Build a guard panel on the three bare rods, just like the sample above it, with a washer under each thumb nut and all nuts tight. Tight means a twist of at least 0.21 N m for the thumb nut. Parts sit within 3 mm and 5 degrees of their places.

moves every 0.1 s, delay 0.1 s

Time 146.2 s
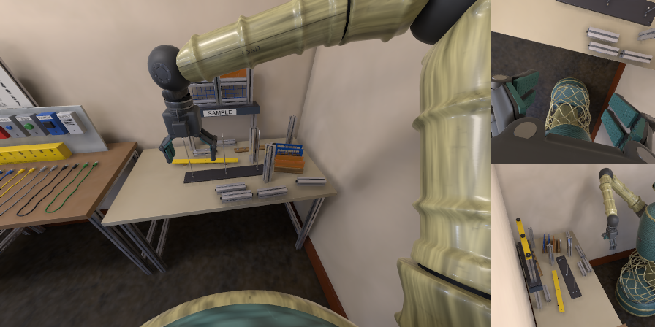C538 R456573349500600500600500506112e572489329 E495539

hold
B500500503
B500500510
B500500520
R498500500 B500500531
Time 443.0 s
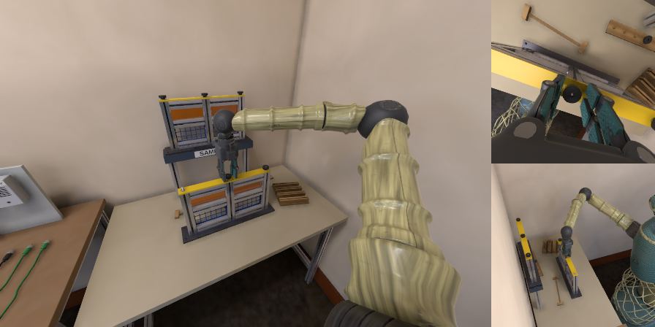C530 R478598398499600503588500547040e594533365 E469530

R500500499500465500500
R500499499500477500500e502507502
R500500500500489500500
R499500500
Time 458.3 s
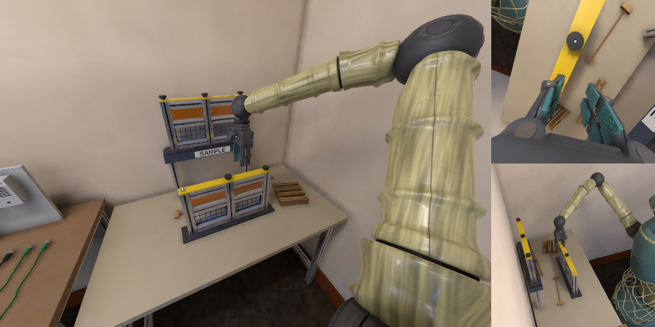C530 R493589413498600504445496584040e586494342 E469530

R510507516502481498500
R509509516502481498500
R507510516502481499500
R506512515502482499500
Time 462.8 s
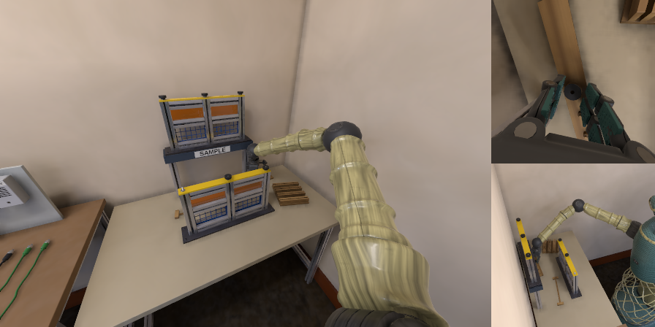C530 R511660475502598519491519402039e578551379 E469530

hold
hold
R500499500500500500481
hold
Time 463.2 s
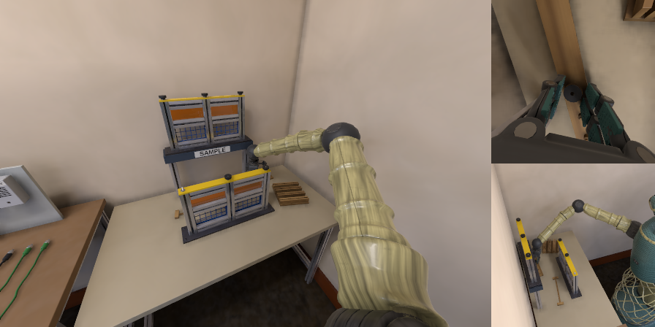C530 R511661476502598519491519402039e577552379 E469530

hold
hold
hold
hold
R499489497
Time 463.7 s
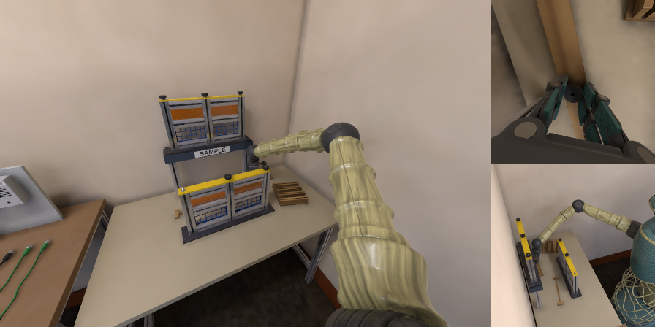C530 R511661476501598519491519402030e577552379 E469530

R498479494500499499500
R491471485499494499500
R482470476499489499500
R476470469498486499500
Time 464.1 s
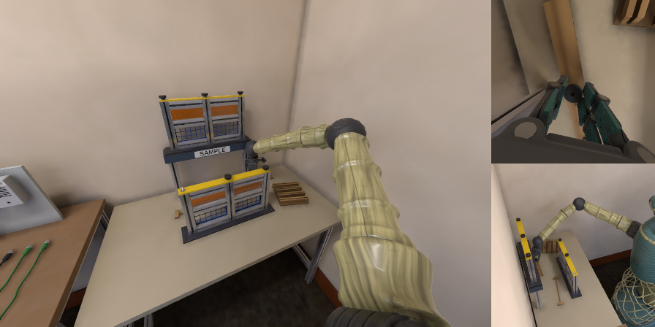C530 R509652472501598519497519402030e580548377 E469530

R473471466497484499500
R473472466497483499500
R472471465498483499500
R472471465498483500500
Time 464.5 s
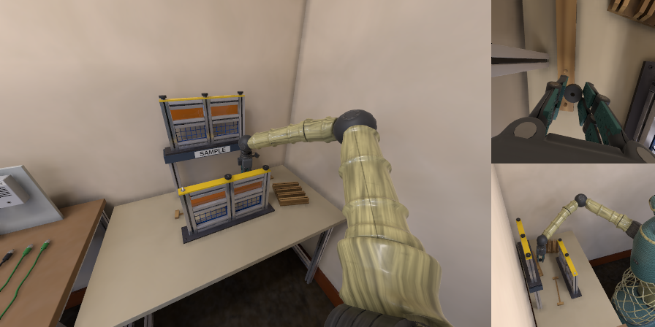C530 R497640457498599516521516404030e582541374 E469530

R472472465498483500500
R472472466498483500500
R471472466498483500500
R471471466498483500500
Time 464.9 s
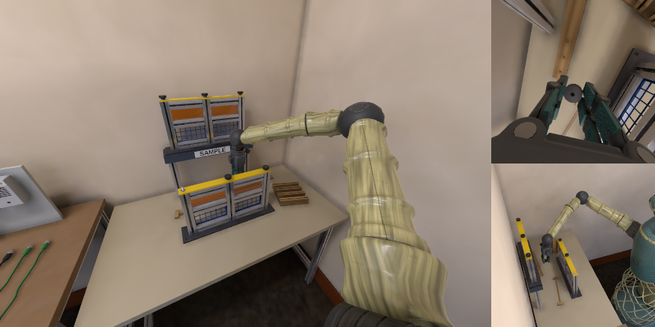C530 R486629444495599514543515411030e583535371 E469530

R471471465499483500500
R472471465499482500500
R472472464499482500500
R471472465499483501500
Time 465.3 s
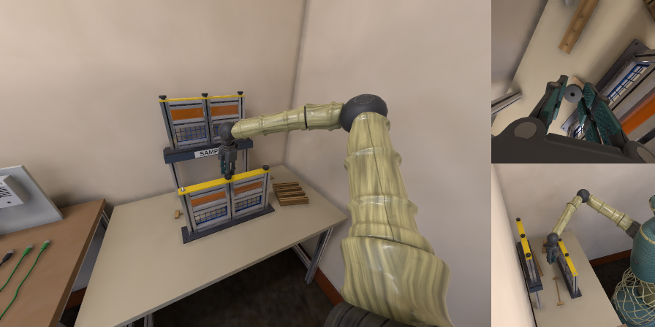C530 R472615428492599511567514427030e582529369 E469530

R471471465499483501500
R472472465499483501500
R472472466499483501500
R471471466500483501500
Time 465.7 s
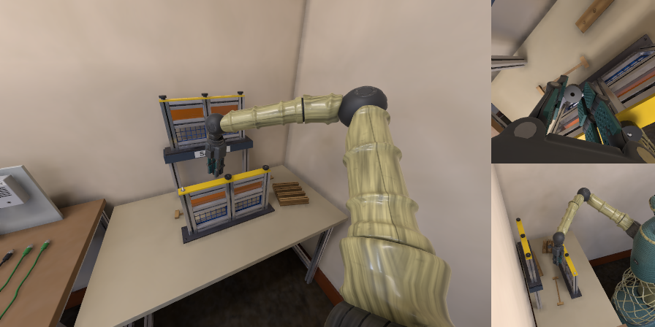C530 R460603413488599508583514446030e578524368 E469530

R472473465500483501500
R471477464500482501500
R470482464500482502500
R471490465500484502500
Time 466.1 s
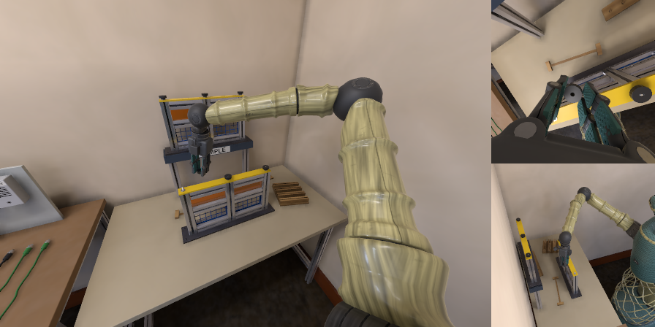C530 R448593400485599505593516467030e572519367 E469530

R473496467500485502500
R478501474500488501500
R486502482500492501500
R493502491
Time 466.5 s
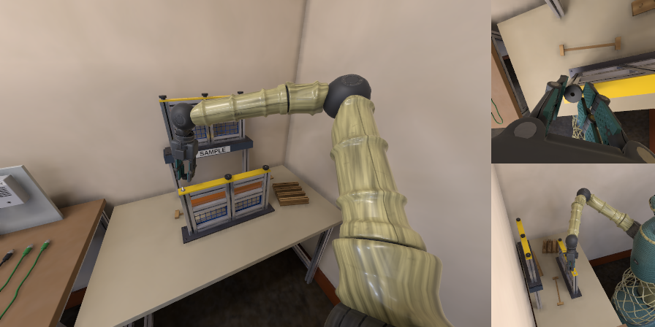C530 R436591386483598502598517490030e565517368 E469530

R498500497
hold
R499500500
R499500498
R499502491
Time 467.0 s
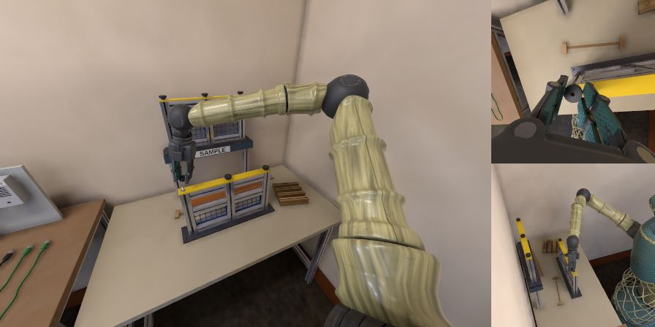C530 R435591384482598502598518491030e564517369 E469530

R499504485
R499507488
R499508494
R499505498
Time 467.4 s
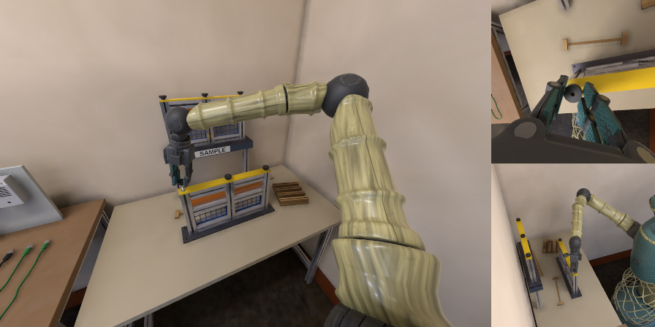C530 R434593380482598502598518491030e564517369 E469530

hold
hold
hold
hold
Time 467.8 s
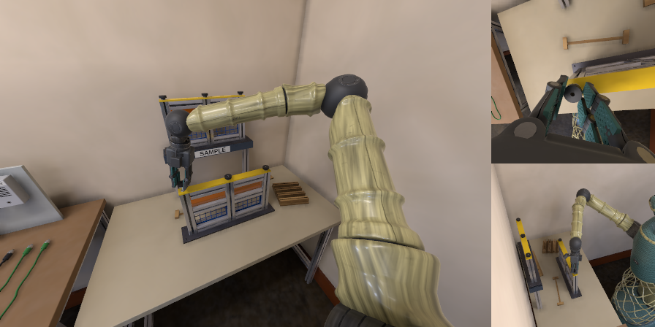C530 R434594379482598502598518491030e563517369 E469530

R500502500
R500505499
R500506499
R500506500
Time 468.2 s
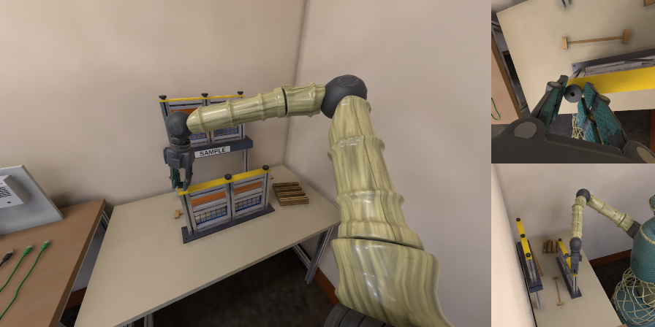C530 R434595379482598502598518491030e563517369 E469530

R500506500
R500507500
hold
hold
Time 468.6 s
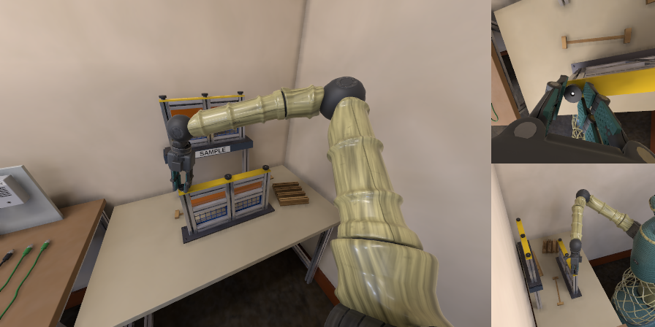C530 R434598379482598502598518491030e563518370 E469530

R500502500500500500514
R500502500500500500510
hold
hold
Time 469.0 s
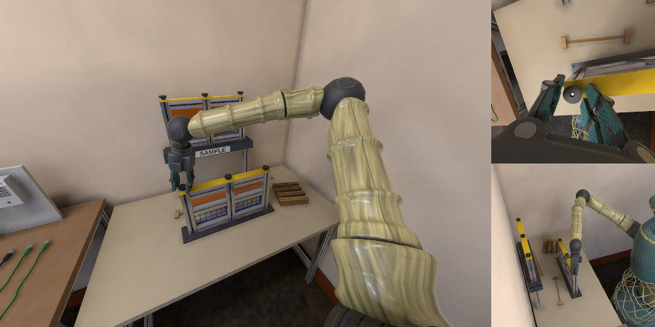C530 R434599379482598502598518491040e563519370 E469530

hold
R499499499500500497500
R499499500500500494500
R498500500500500491500
R498501499499500489500
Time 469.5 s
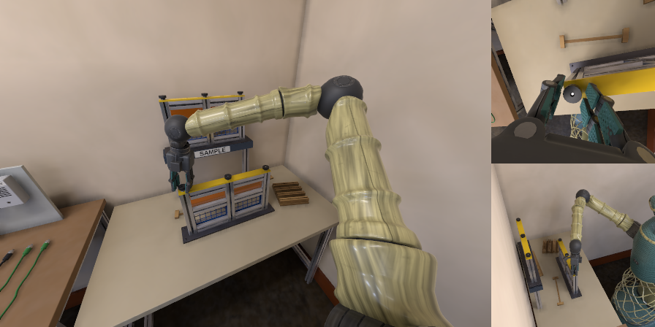C530 R434598379486599501599514491040e560517370 E469530

R498500499499500491500
R499500500500500493500
hold
R499500499
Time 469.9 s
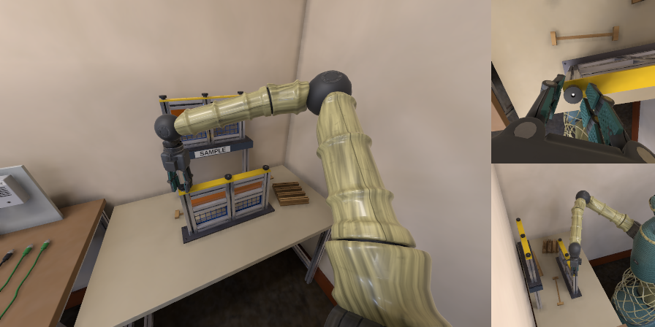C530 R434599379499600500600501491040e552515369 E469530

hold
R499500499500500500480
hold
hold
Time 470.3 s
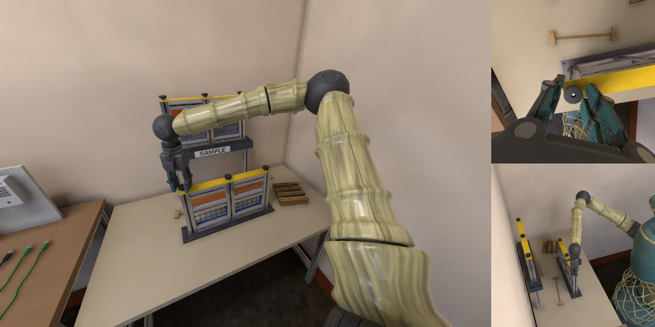C530 R434599379500600500600500491040e551514369 E469530

R501499500
hold
hold
hold
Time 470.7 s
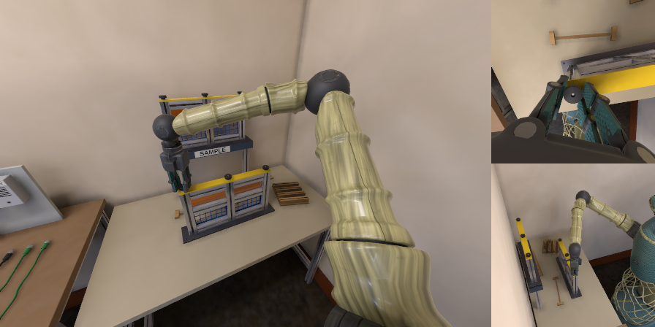C530 R434599379500600500600500491029e551514369 E469530

hold
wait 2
R500500500500508500500
R500500500500518500500e497490494
R500500500500533500500
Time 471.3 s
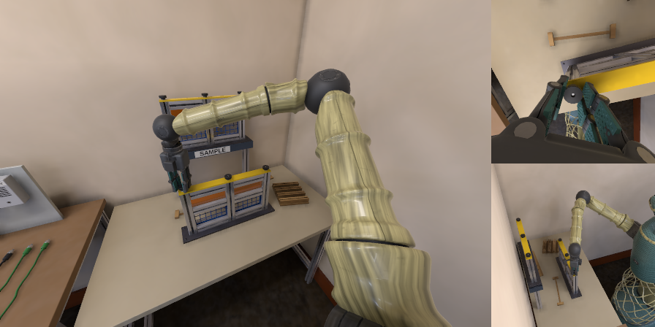C530 R434599379500600500599500487029e551514369 E469530

R500500500500545500500
R500500500500550500500
R500500500500551500500
R499499500500550500500e490476483
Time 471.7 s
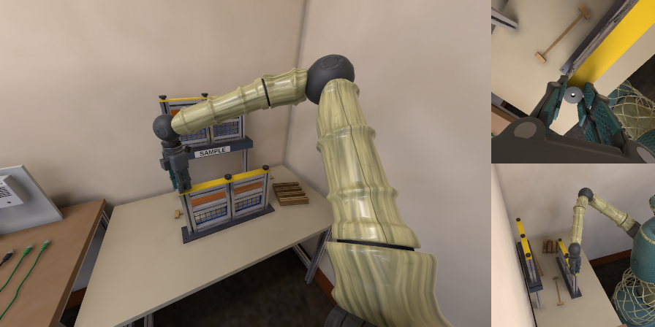C530 R434599379500600500573500432029e548507365 E469530

R499499499500550500500
R499499499500551500500
R499499499500551500500
R499499499500550500500e483475477
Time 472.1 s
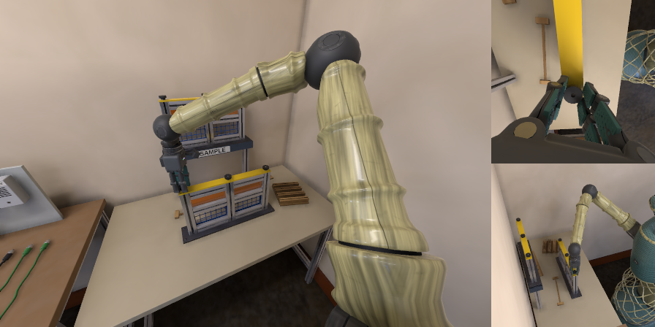C530 R434599379500600500504500400029e544497357 E469530

R499499499500551500500
R499499499500551499500
R499499499500550499500e479477473
R499499499500550500500
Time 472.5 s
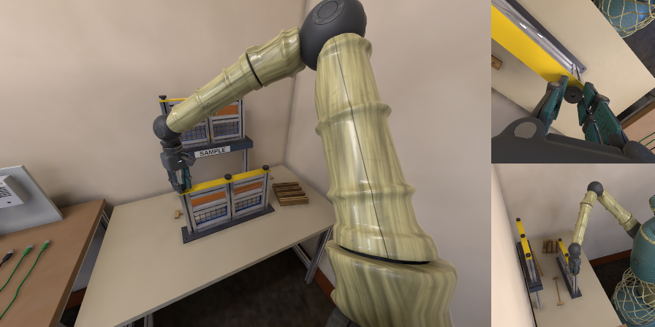C530 R434599379500600500427500432029e536486347 E469530

R499499499500551500500
R499499499500551500500e472478468
R498499498500550500500
R499499499500551499500
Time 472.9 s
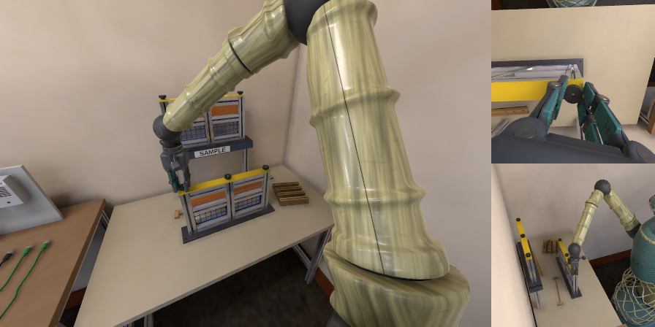C530 R434599379500600500400500502029e525477335 E469530

R499499499500551500500
R498498498500550500500
R498498498500548499500e482494482
R498498498500538499500e498499498
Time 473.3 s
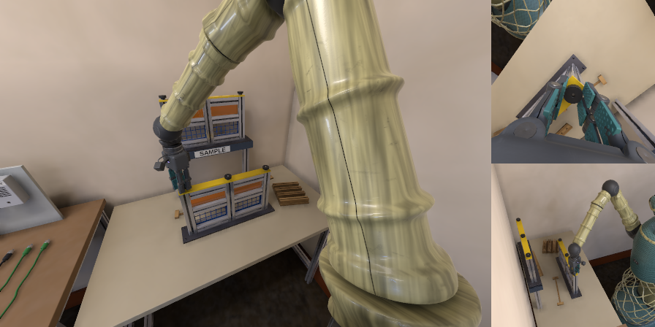C530 R434599380499600500423500564029e513471322 E469530

R499498499500524500500e508502507
R499498499500512500500
hold
hold
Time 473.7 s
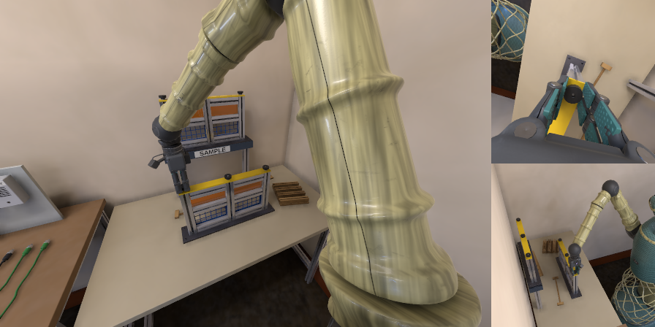C530 R434599379500600500456500590029e513471322 E469530

R499498499500499500515e505501504
R499498499500499500511e507502507
Re508502507
R500500499
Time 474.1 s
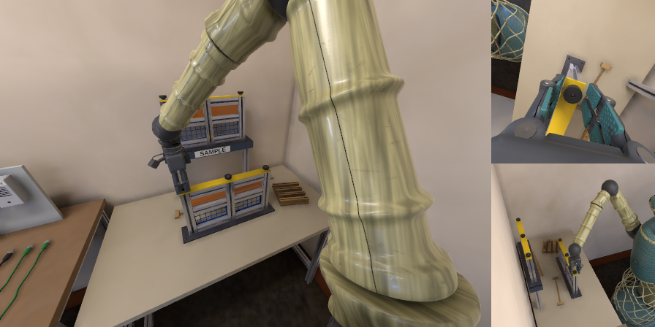C530 R434598379500600500456500590041e515471324 E469530

R500501500500499500500
R500501500500492500500e516508517
R500500499500482500500e529515532
R501501501499467500500
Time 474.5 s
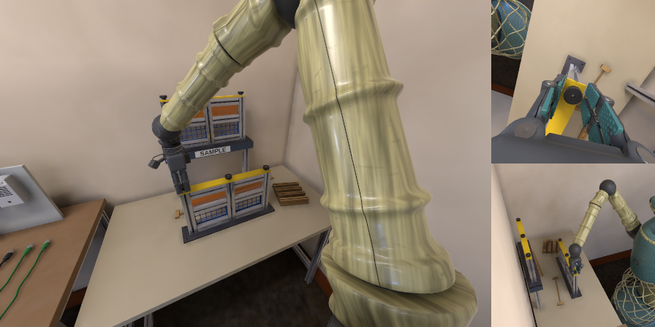C530 R434598379500600500448500586040e519473328 E469530

R500500501499453500500
R499500499500448500500
R500500499500447500500
R501500500500447500500
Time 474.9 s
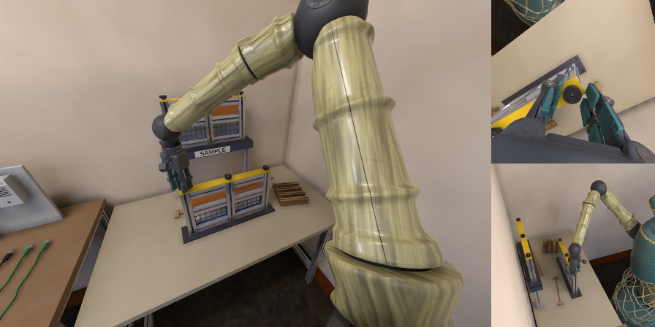C530 R434599379500600500405500532040e532481342 E469530

R500500501500447500500
R499500500500447500500e518525524
R499500499499447500500
R500500500499447500500
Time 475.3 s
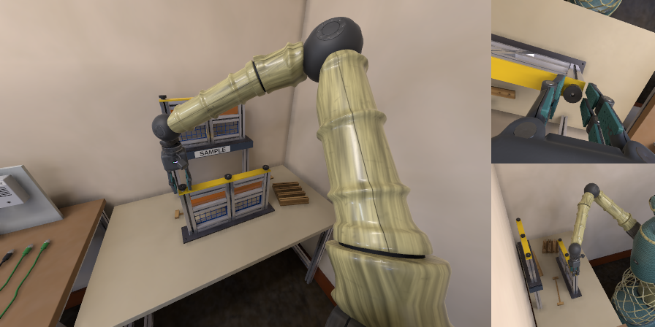C530 R434598379500600500407500463040e541492353 E469530

R500501501500447500500
R500501500500447500500
R500500499500447500500
R500500499500446500500e508520514
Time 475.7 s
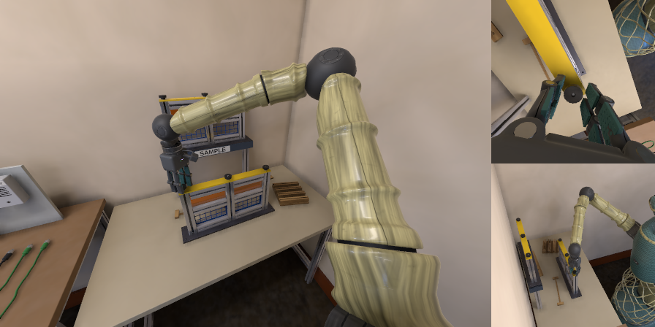C530 R434598379500600500472500404040e547503362 E469530

R500500500500447500500
R500500500500447500500
R499500499500446500500
R499500499500447499500
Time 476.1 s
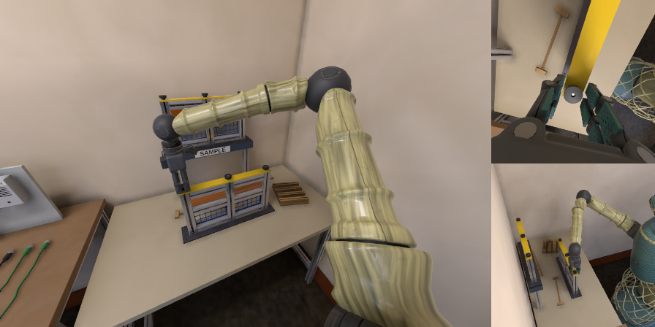C530 R434598379500600500542500409040e551513368 E469530

R500500499500447499500
R500501500499447500500
R500500500499447500500
R500500500500447500500
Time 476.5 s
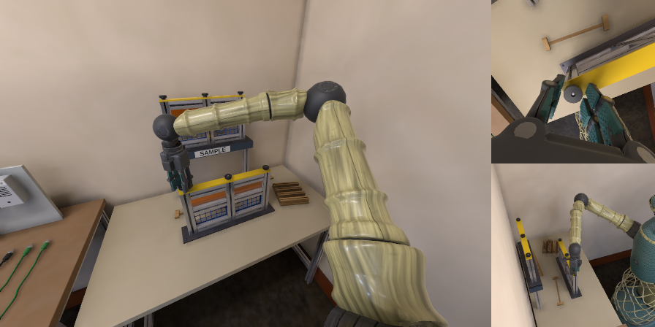C530 R434599379500600500597500477040e553521373 E469530

R499500499500446500500
R499500499500447500500
R500500500500447500500
R500501500500448500500
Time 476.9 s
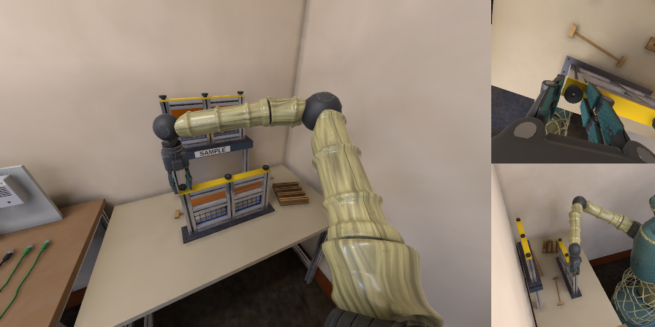C530 R434598379500600500588500547040e554528376 E469530

R500500500500450500500
R500500499500461500500
R499500499501475500500
R499500500501487500500
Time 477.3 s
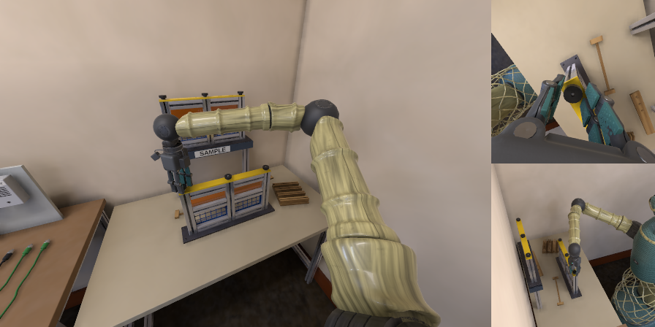C530 R434598379500600500533500594040e555534379 E469530

hold
hold
R500500499500500500480
hold
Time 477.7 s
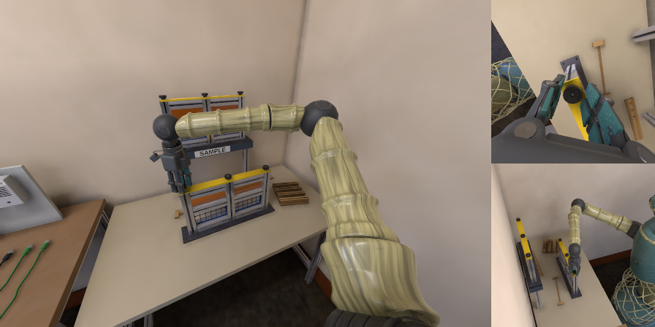C530 R434599379500600500526500597040e554535379 E469530

hold
R500500500
R500500500500501500500
R500500500500508500500
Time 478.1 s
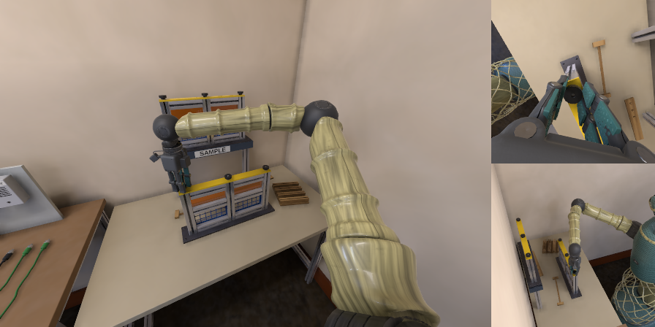C530 R434599379500600500526500597028e554535379 E469530

R500500500500517500500
R500500500500531500500
R500500500500543500500
R500500500500550500500
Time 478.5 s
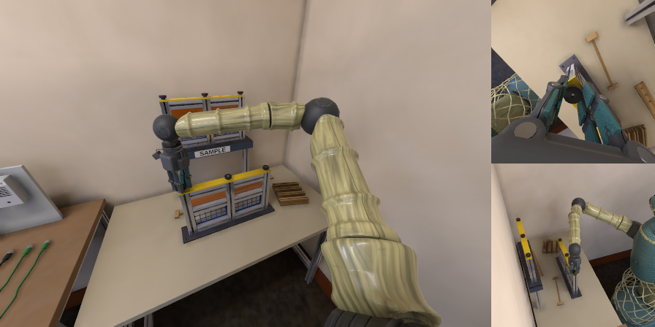C530 R434599379500600500558500582028e554533378 E469530

R500500500500551500500
R500500500500551500500
R500500500500552500500
R500500499500553500500
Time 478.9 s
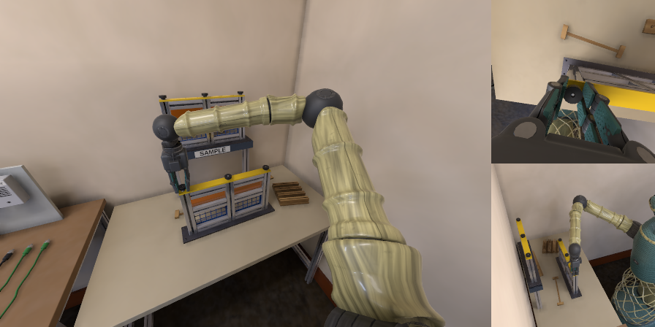C530 R434599379500600500598500518028e553526375 E469530

R500500499500553500500
R500500499500554500500
R500500499500554500500
R499499499500553500500
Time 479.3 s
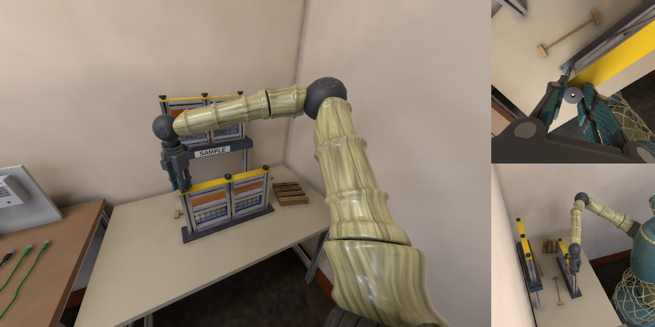C530 R434599379500600500581500441028e552519372 E469530

R499499499500553500500
R499499499500554500500
R499499499500553500500
R499499499501553500500
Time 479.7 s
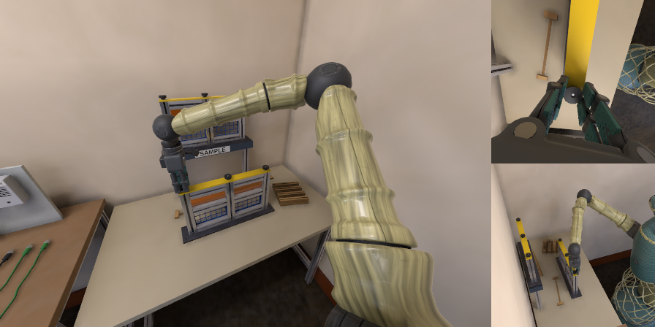C530 R434599379500600500513499401028e549510367 E469530

R499499499501553500500
R499499499500553500500
R499499499500553500500
R499499499501554500500
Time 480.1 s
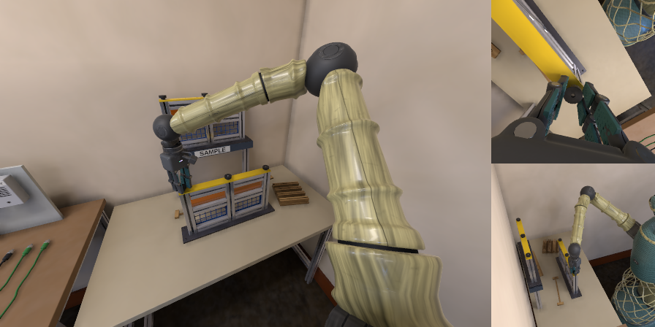C530 R434599379500600499437500422028e546501361 E469530

R499499499501553500500
R499499500500553500500
R499499500500554500500
R499499499500554500500e478473471
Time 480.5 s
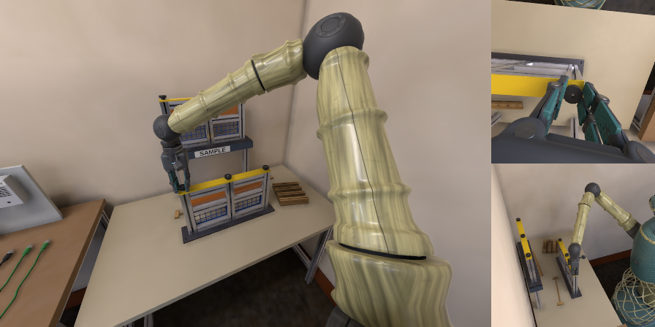C530 R434599379500600499402500482028e540491352 E469530

R499499499500553500500
R499499499501553499500
R499498499501552499500
R499498499500544499500e483486480
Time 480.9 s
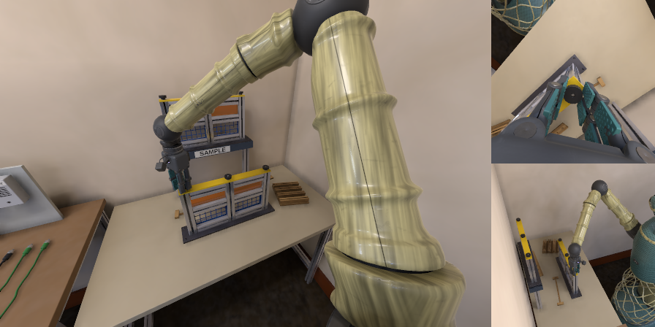C530 R434599379499600500425500567028e530480340 E469530

R499498499500529499500e498499498
R499498499500515500500e504503505
R499498499500505500500
hold
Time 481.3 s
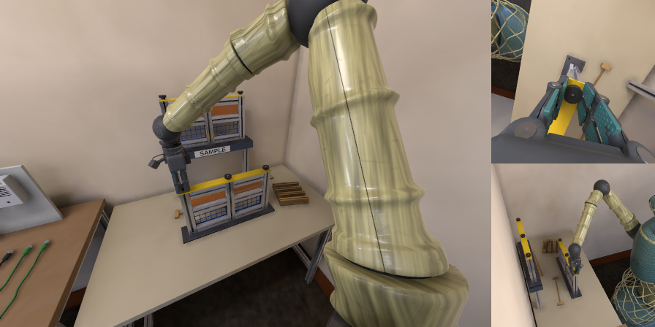C530 R434599379500600500456500590028e527478336 E469530

R499498499
R499498499500500500515
R499498499500500500512e504503504
Re507505507
hold
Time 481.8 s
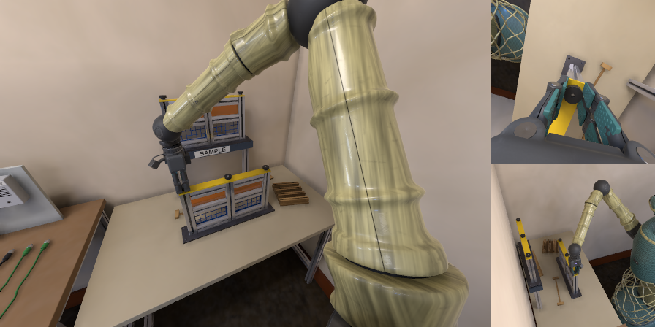C530 R434599379500600500457500590028e527478337 E469530

hold
R500500499
hold
R501501500500494500500e509508511
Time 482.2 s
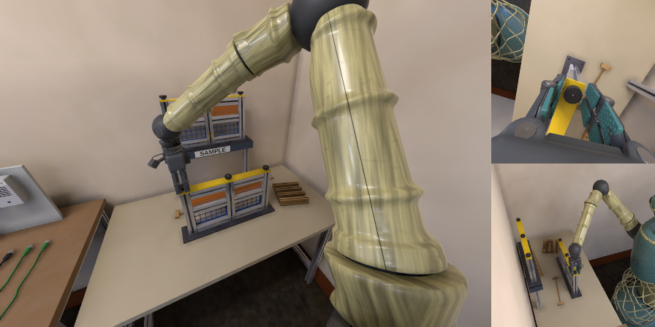C530 R434598379500600500456500590040e529479338 E469530

R500500500500485500500
R501500501500471500500
R500500500500457500500
R500500499500449500500
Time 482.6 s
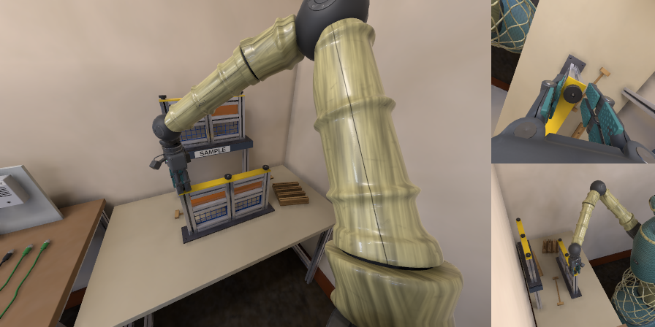C530 R434599379500600500442500582040e533483344 E469530

R500500500500447500500
R500500500500446500500
R500501500500447500500
R499501500500446500500
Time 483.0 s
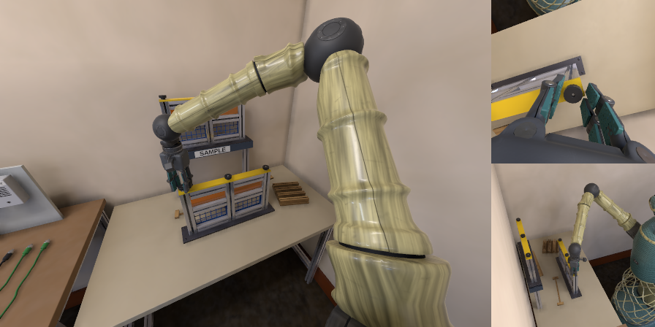C530 R434598379500600500400500509040e542494355 E469530

R499500500500447500500
R500500500500447500500
R500500499500448499500
R500500499500448499500
